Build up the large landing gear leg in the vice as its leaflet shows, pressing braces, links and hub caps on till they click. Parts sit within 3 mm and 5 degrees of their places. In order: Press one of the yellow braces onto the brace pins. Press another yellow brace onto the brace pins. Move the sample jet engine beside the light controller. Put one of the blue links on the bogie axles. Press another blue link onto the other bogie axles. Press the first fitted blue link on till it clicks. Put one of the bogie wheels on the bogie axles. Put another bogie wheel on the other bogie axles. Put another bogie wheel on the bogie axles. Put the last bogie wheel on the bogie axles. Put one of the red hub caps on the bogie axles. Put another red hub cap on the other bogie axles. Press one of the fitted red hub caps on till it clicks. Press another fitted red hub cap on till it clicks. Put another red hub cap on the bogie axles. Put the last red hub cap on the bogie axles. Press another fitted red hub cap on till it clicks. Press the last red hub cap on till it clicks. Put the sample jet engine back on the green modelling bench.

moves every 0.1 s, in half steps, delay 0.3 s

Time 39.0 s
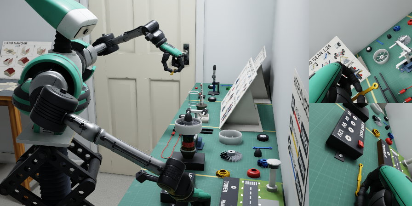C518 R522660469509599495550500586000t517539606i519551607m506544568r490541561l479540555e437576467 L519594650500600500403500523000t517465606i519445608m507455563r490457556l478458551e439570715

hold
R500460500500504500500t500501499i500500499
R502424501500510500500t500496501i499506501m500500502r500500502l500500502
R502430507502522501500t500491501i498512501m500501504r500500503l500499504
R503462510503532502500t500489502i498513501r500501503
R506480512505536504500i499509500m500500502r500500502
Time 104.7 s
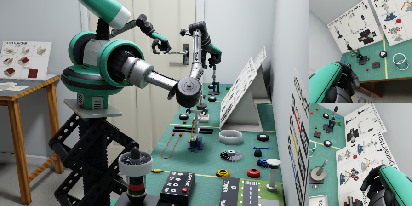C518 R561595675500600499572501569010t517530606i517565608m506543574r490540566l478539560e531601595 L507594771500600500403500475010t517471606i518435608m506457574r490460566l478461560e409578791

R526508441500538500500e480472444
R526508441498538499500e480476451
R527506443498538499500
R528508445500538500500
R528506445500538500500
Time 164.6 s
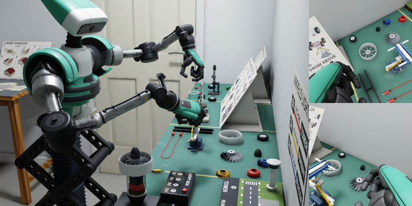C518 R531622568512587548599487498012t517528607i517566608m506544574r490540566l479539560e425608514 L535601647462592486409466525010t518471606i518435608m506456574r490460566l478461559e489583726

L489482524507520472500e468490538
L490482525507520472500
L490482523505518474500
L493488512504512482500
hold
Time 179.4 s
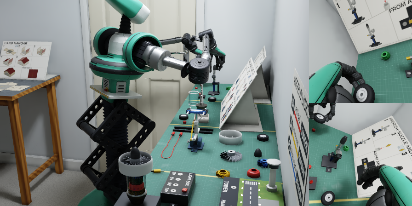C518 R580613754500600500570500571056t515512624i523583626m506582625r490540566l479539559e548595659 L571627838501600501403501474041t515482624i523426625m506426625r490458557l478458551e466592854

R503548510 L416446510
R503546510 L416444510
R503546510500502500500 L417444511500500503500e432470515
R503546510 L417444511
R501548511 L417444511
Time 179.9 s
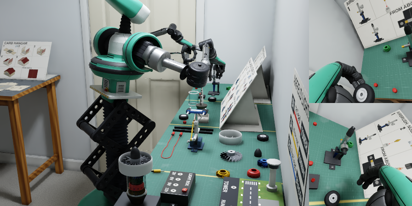C518 R581625757500600500570500571056t515512624i523583626m506582625r490540566l479539559e546599659 L549612841501600501403501474041t515482624i523426625m506426625r490457556l478458551e448588862

R503548510 L417442511
R502536507 L435456508
L469478504
hold
R502500501 L500500500
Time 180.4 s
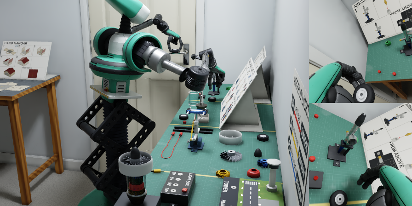C518 R582638760500600500571501571056t515512624i523583626m506582625r490540566l479539559e546604660 L527597844500600501403501474041t515482624i523426625m506426625r490457556l478458551e429581865

R500500500 L500500500
hold
hold
R500498500
R500498500
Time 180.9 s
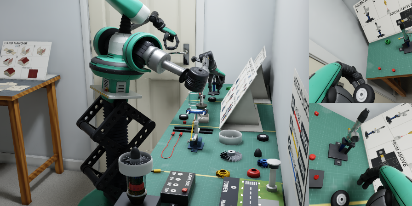C518 R582641760500600500571500571056t515512624i523583626m506582625r490540566l479539559e545604661 L523594844500600501403500474041t515482624i523426625m506426625r490457556l478458551e426580864

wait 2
R493528509
R488558516e499518512
R490562513
R496548505
R499534502
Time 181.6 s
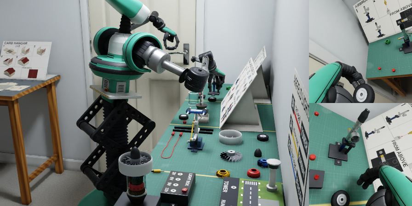C518 R581642761500600500571500571056t515512624i523583626m506582625r490540566l479539559e545605661 L523594844500600501403500474041t515482624i523426625m506426625r490457556l478458551e426580864

R498526499
hold
R500504500
hold
hold
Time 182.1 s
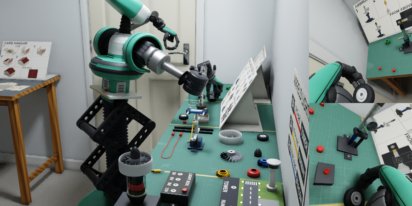C518 R580655763500600500571500571056t515512624i523583626m506582625r490540566l479539559e544609662 L523594844500600501403500474041t515482624i523426625m506426625r490457556l478458551e426580864

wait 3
R503500500
hold
R500500500
hold
hold
Rt500505500i500496500m500495500
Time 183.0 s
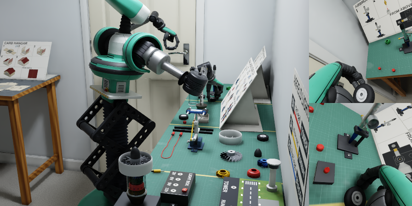C518 R580656763500600500571500571056t515512624i523583626m506582625r490540566l479539559e544609662 L523594844500600501403500474041t515482624i523426625m506426625r490457556l478458551e426580864

hold
Rt500505500i500495500m500495500
Rt500504500i500495500m500495500
Rt499504500i500494500m500495500
Rt499499500i500499500m500495500
Rt500503499i500498499m500499499
Rt501510499i500496499m500498499r500500498l500501499
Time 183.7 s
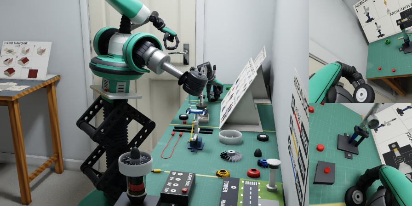C518 R580656763500600500571500571045t516517625i523577626m506576625r490540566l479539559e544609662 L523594844500600501403500474041t515482624i523426625m506426625r490457556l478458551e426580864

Rt502516498i500493499m500496499r500500497l501500497
Rt501515498m500494499r500500497l501500497
Rt501515497i499491498m500492498r500500497l501501497
Rr500500497l501500498
Ri499491499r500500497l500500498
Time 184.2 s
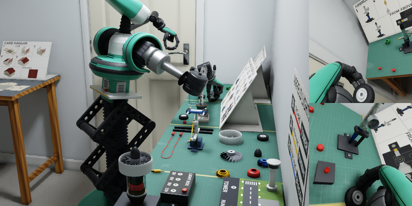C518 R580656763500600500571500571042t515518624i524576625m506574625r490540565l479539558e544609662 L523594844500600501403500474041t515482624i523426625m506426625r490457556l478458551e426580864

Rr500500497l500500498
hold
R500476500r500501497l500501498
R500438500
R500410500
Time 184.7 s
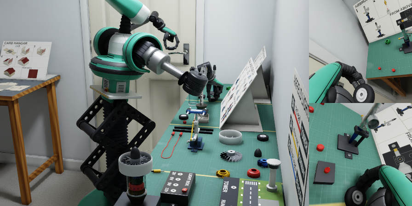C518 R580656763500600500571500571041t515518624i524575625m506574625r490540560l479540554e544609662 L523594844500600501403500474041t515482624i523426625m506426625r490457556l478458551e426580864

R499402494r500501499l500501499
R498402486
R496404479
R495406473t502515497r499501499e507460488
R497406472
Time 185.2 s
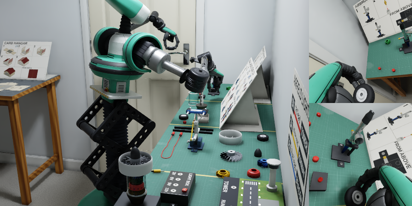C518 R580639763500600500571500571041t515518624i524575626m506573625r490541557l478541552e546605662 L523594844500600501403500474041t515482624i523426625m506426625r490457556l478458551e426580864

R497404472
R494406472
R495406471
R497406472
R497426478
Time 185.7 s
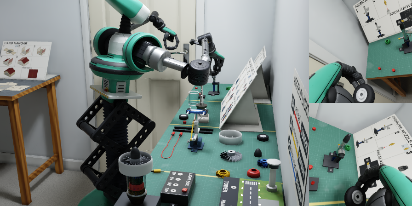C518 R579614756500600500571500571041t516518624i524575626m506573625r490542556l478541551e548595659 L523594844500600501403500474041t515482624i523426625m506426625r490457556l478458551e426580864

R497464490
hold
R502500501
Lt500487498m501509498
B499499498
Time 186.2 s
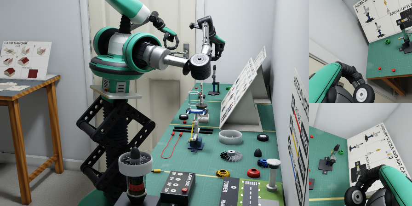C518 R578594749500600500571500571041t516518624i524575626m506573625r490542556l478541551e550589660 L523594844500600501403500474041t515482624i523426625m506426625r490457556l478458551e426580864

B494494491
B487487482
B480480472
B475474463
R497498490 B470469457
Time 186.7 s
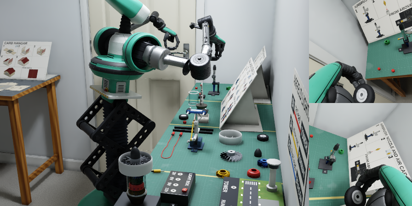C518 R578594748500600499572501570041t516518624i524575626m506573625r490542556l478541551e548590658 L524595843500600500403500475041t514482624i524426625m507426625r490457556l478458551e427580863

B466467452
B464465449
B464464448
B465465450
Lt501486498 B467468453
